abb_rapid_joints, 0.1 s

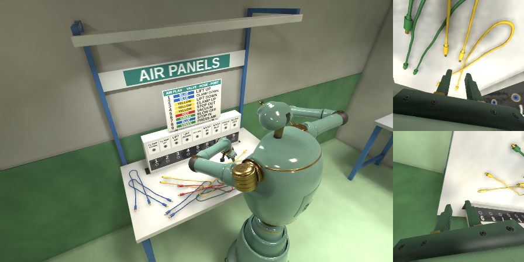R joints 83 116 -86 124 112 -65 10, 327 -496 208, 41 12 -91, -26 97 1, 31. L joints 79 11 -94 96 91 -70 18, 411 -98 94, 2 -43 -90, 100 6 0, 31. Torso joints 339. Base. Camera -281 781 1079, 65 -53 -55, -65 -76 -4
T_ROB_R: MoveAbsJ [83.1,115.8,-85.7,124.4,111.9,-64.5,9.8], vmax, fine, tool0;
T_ROB_R: g_MoveTo 31.1;
T_ROB_L: MoveAbsJ [78.6,11.2,-93.9,95.7,91.0,-69.7,18.4], vmax, fine, tool0;
T_ROB_L: g_MoveTo 30.9;
Set_torso [338.6];
Set_base [0.0,0.0,0.0];

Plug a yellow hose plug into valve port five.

T_ROB_L: MoveAbsJ [78.2,11.2,-93.7,95.1,91.4,-69.3,17.6], vmax, fine, tool0;
T_ROB_L: g_MoveTo 21.8;
